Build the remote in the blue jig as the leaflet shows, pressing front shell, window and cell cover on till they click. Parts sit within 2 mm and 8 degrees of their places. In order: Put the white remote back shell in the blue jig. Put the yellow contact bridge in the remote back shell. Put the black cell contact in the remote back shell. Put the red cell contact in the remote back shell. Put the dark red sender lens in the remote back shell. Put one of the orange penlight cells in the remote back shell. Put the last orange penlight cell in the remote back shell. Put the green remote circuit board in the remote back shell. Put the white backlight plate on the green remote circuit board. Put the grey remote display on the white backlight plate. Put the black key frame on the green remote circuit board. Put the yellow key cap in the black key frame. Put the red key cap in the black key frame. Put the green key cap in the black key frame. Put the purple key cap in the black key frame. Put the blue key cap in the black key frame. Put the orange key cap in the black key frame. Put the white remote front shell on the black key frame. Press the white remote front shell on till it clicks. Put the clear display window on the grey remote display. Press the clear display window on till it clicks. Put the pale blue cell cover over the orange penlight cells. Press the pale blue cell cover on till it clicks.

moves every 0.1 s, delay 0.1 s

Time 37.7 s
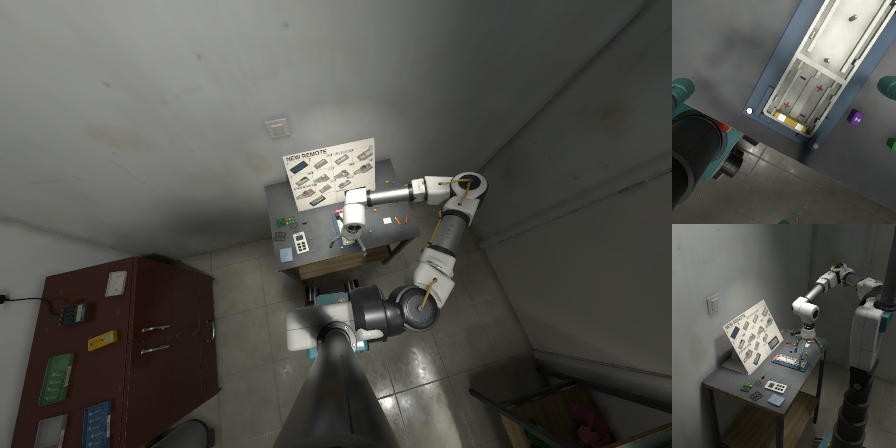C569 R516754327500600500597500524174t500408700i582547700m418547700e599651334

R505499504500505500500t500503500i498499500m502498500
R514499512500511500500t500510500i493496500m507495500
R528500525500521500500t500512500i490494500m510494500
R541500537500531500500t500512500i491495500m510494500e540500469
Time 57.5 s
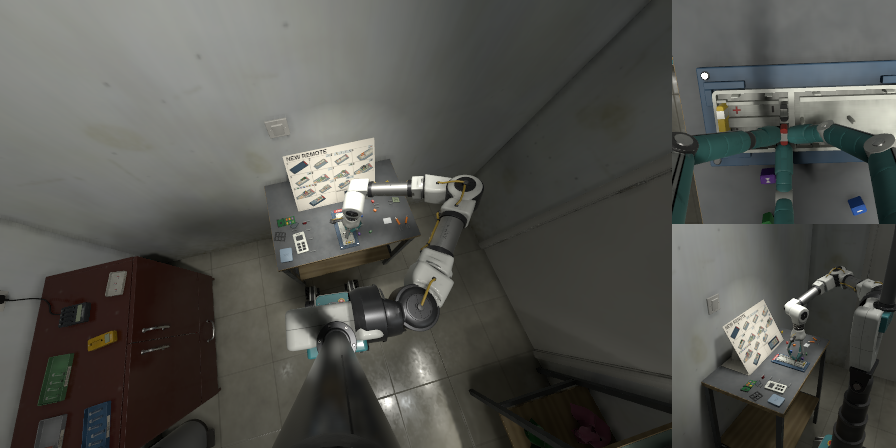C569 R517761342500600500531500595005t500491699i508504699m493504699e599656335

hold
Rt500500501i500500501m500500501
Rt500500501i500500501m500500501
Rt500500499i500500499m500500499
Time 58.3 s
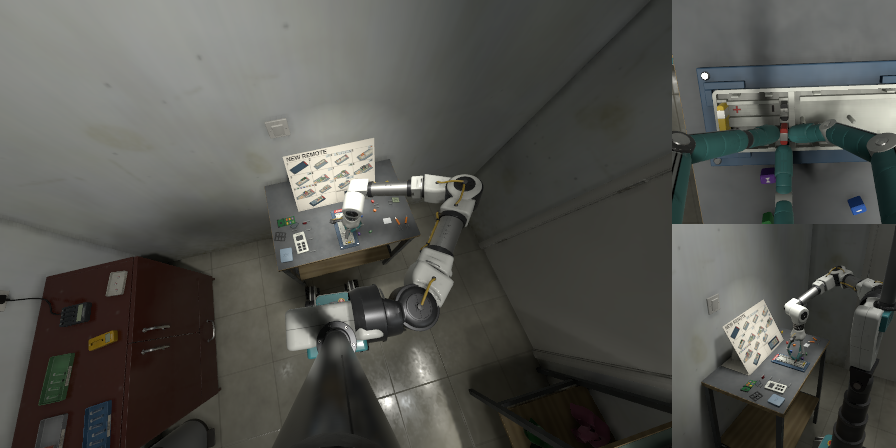C569 R517761342500600500531500595009t500489699i510506699m491505699e599655335

R499496499t500499500
R499493499t500499500m499501500
R499489499t500499500
R499485499m499501501
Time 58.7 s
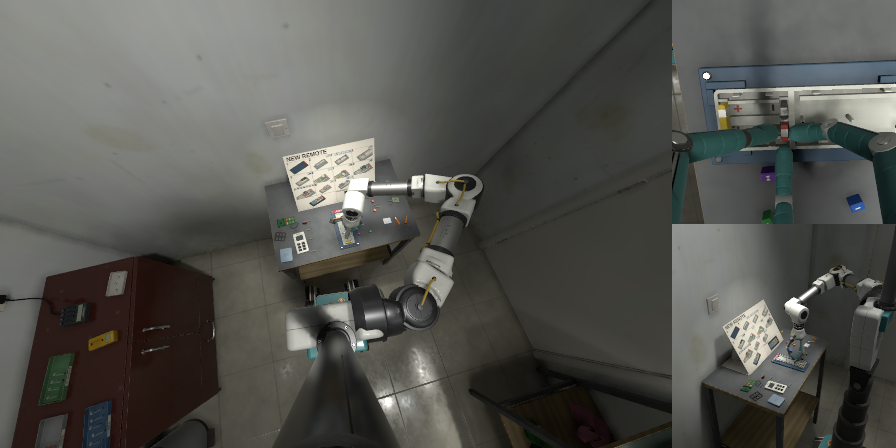C569 R517760342500600500531500595012t500487699i511506699m490506699e599655335

R499483499i501501501
R499486499
hold
hold
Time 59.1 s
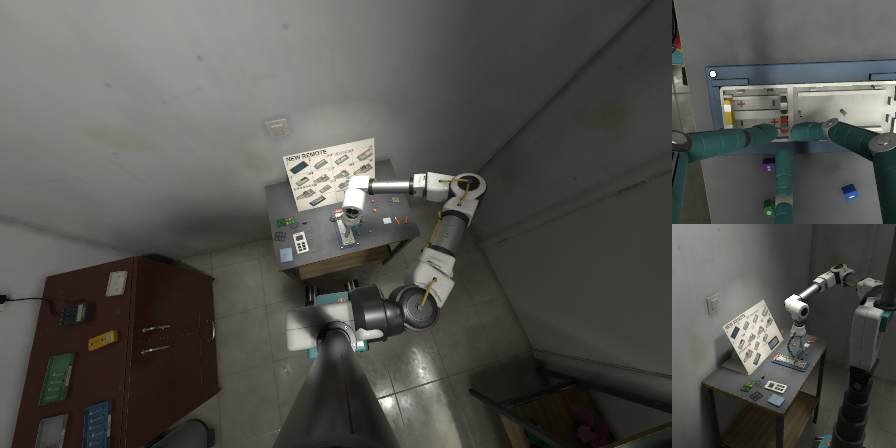C569 R517755342500600500531500595014t500487699i512507700m489507700e600653334

hold
Rm499500500
hold
R498499500t500501501i498499500m501499500
R491499502t500506498i491495497m509495497
R479499505500501500500t500501500i499499500m502499500
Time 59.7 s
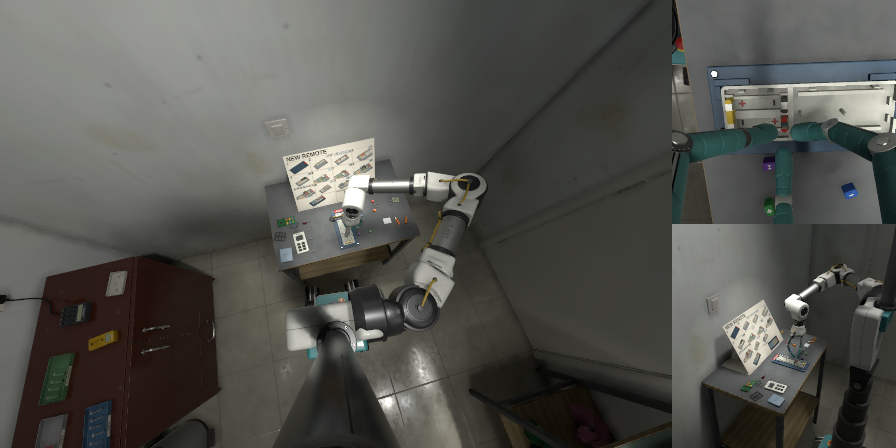C569 R516755343500600500531500595008t500489699i509505699m491505699e599653335

R459500510
R441500515500502500500i504502501
R427500518500502500500e432504529
R420500520500503500500m499501500e425504527
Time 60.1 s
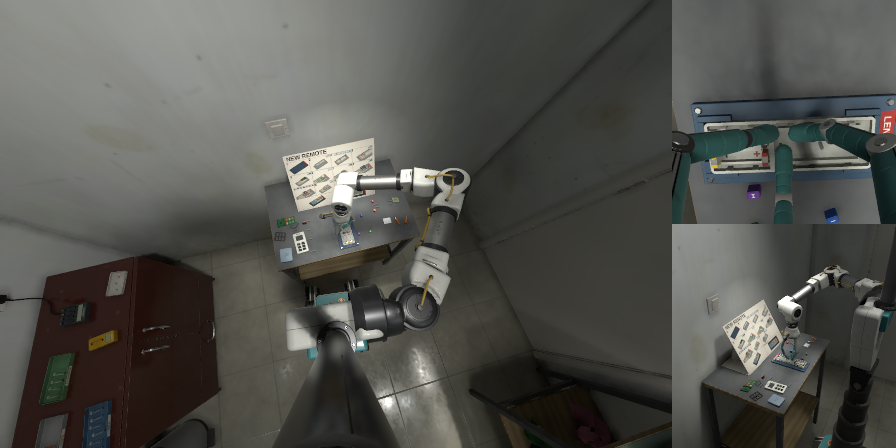C569 R501755347500600499532501595010t500488699i510506699m491505699e584654342

R420500519e427507521
R424499518501502500500
R434499515501502501500
R446499512
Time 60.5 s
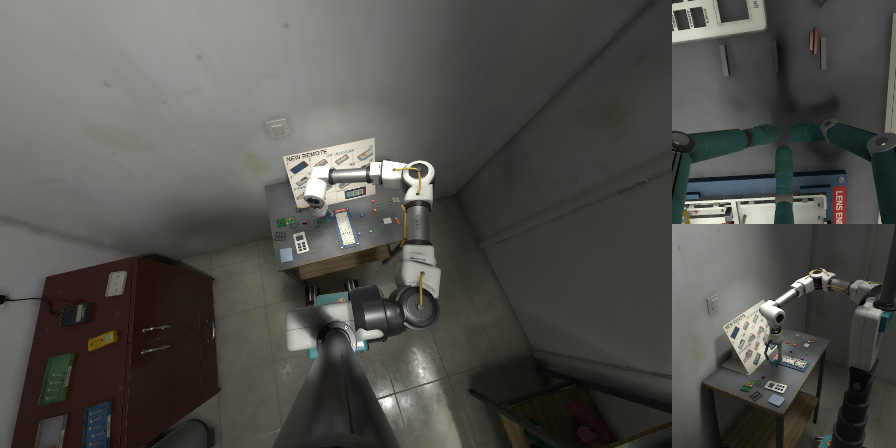C569 R480755353501600499535501594011t500488699i510506699m490506699e566655347

R461499509
R474499506
R485499503
R493499501
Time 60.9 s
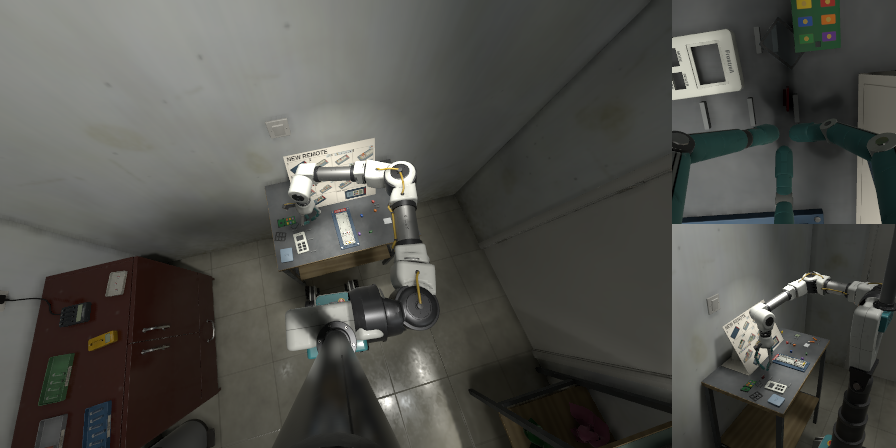C569 R468756356500600499536501593011t500488699i510506699m490506699e553657349

hold
hold
hold
R496499503501505500500t500494500i505503500m495503500
R493499507501510500500t500488500i510506500m490506500
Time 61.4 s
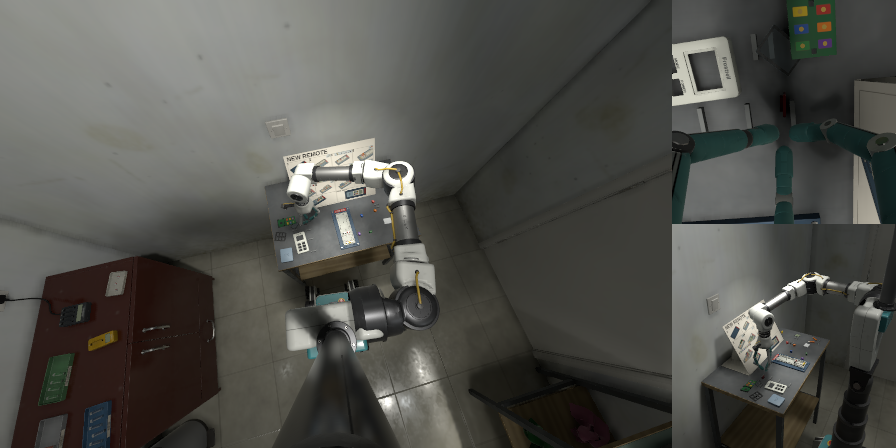C569 R467756356500600500536500593011t500488699i510506699m490506699e552658349

R488499512500516500500t500485500i514508500m487508500
R487499514500519500500t500484500i515508500m485508500
R488499513500517500500t500484500i515508500m485508500
R490499509500513500500t500487500i512507500m488507500
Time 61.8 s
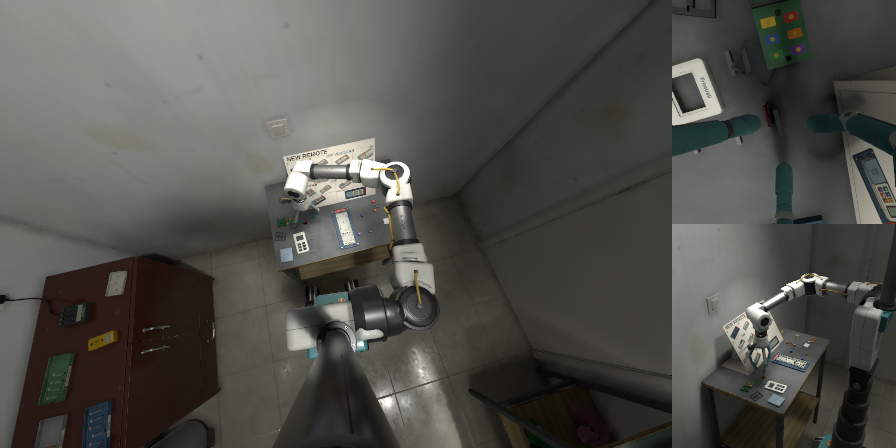C569 R463756360500600500551500586051t500468700i528516700m473516700e549658349

hold
hold
hold
hold
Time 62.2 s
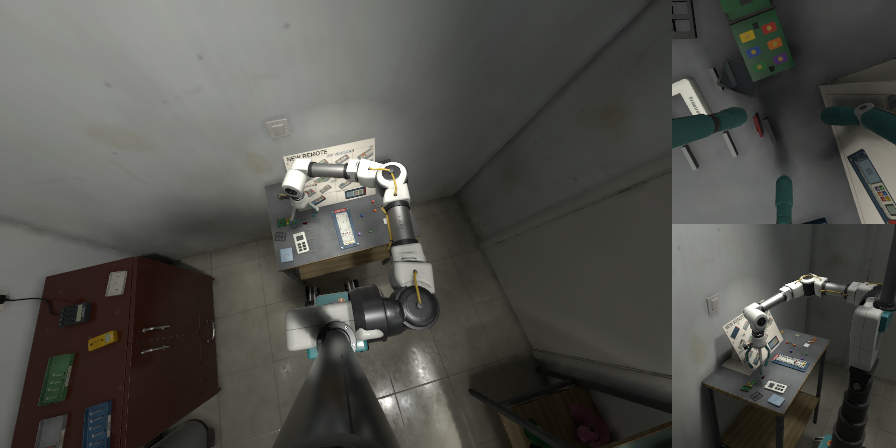C569 R462756362500600500558501581071t500458699i537521699m464521700e547659349

R499502499504500497500
R498505498508500494500
R497509496513500491500
R496511495515501490500
R497515496513501491500
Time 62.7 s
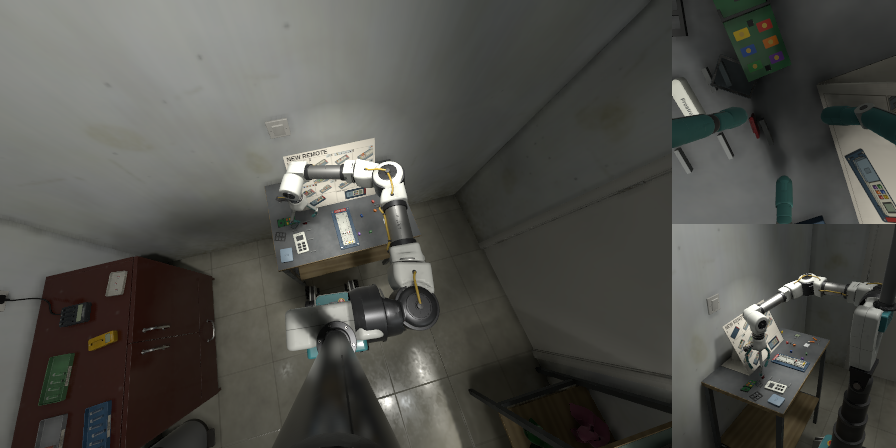C569 R462757362505600506558492581072t500458699i537521699m464521700e542657349

R499517498509501494500
R503515500505500496500
R507511500
R511506500
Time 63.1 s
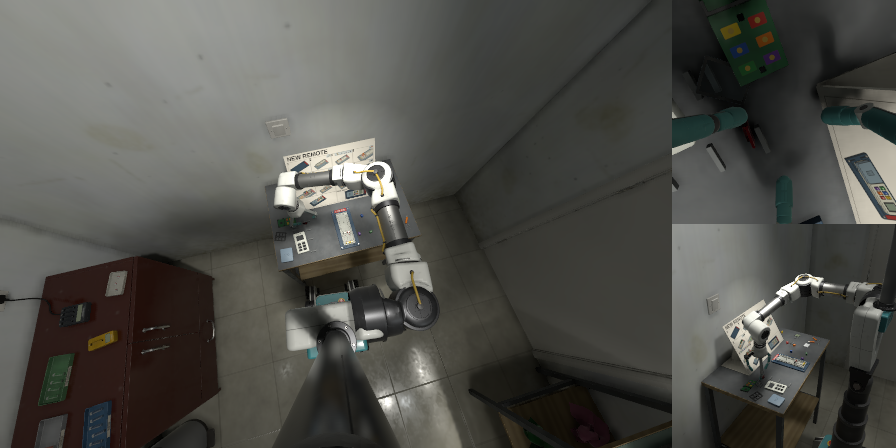C569 R462762363513598518558478579072t500458699i537521699m464521700e535657348

R513502500
R515500501
R515499502
R515499502
